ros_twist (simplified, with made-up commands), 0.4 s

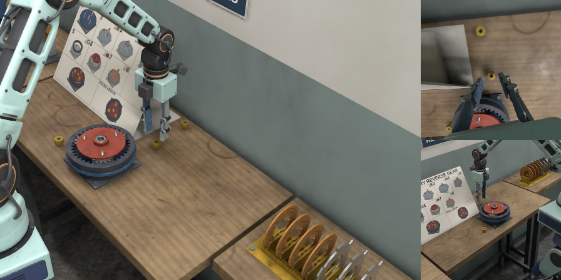R 512 222 70, 0 0 -100, 33 -94 0, 44. Base. Camera -28 -714 934, 48 61 -64, 82 -57 7

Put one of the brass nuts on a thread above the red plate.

twist: {linear: {x: 0.000, y: 0.000, z: -0.054}, angular: {x: 0.00, y: 0.00, z: 0.00}}
gripper: {position: 0.044}
cmd_vel: {linear: {x: 0.000, y: 0.000}, angular: {z: 0.000}}
